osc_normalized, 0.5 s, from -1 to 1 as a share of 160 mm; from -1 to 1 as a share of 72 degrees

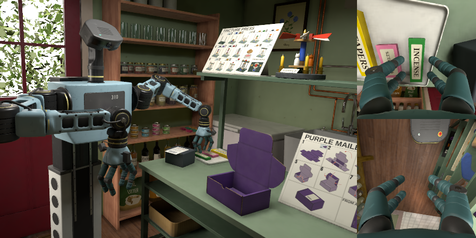R 374 -152 131, 0 0 -100, 0 100 0, 45, tips 18 -31 132, 19 31 131, -19 31 131, -19 -31 131. L 180 620 52, 0 0 -100, -23 -97 0, 46, tips 19 31 131, 19 -31 131, -19 -31 131, -19 31 131. Base. Camera 1052 -709 518, -61 77 -18, 78 63 4

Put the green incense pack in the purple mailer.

[-0.002, -0.001, 0.001, 0.000, 0.000, 0.000, 0.19, 0.000, 0.000, 0.000, 0.000, 0.000, 0.000, 0.000, 0.000, 0.000, 0.000, 0.000, 0.000, 0.002, -0.003, -0.158, 0.000, 0.000, 0.000, 0.17, 0.000, 0.000, 0.000, 0.000, 0.000, 0.000, 0.000, 0.000, 0.000, 0.000, 0.000, 0.000, 0.000, 0.000, 0.000]
